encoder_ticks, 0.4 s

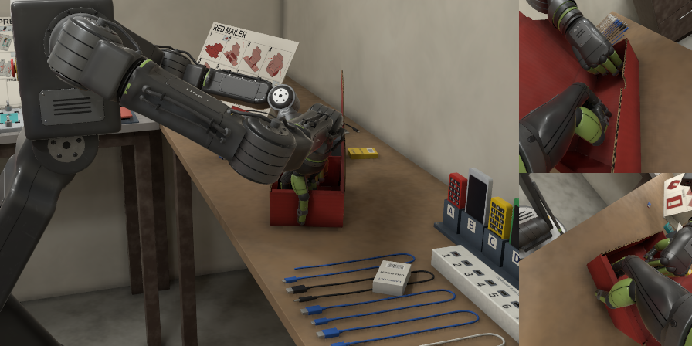R joints 59 28 -77 83 82 -69 -53, 459 -81 819, 5 -23 -97, -19 95 -23, 7, tips 20 35 124, 23 60 124, 6 53 123, -10 43 57, -22 42 51. L joints 53 28 -68 72 95 -52 -57, 512 46 816, 2 -13 -99, -13 98 -14, 0, tips 21 -44 80, 17 -48 125, 6 -44 75, -10 -40 66, -22 -39 59. Torso joints 457. Base. Camera -49 -1480 1471, 27 90 -35, 96 -29 -1
2723,2370,1173,2990,2982,1260,1448,7,20,35,124,23,60,124,6,53,123,-10,43,57,-22,42,51,2647,2362,1272,2867,3128,1456,1395,0,21,-44,80,17,-48,125,6,-44,75,-10,-40,66,-22,-39,59,457,0,0,2048

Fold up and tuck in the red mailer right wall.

2723,2367,1171,2984,2982,1257,1446,0,16,45,122,23,54,122,6,51,122,-10,43,56,-22,42,51,2599,2463,1235,3069,2931,1586,1719,0,21,-45,80,17,-49,125,6,-43,74,-10,-40,66,-22,-39,59,457,0,0,2048
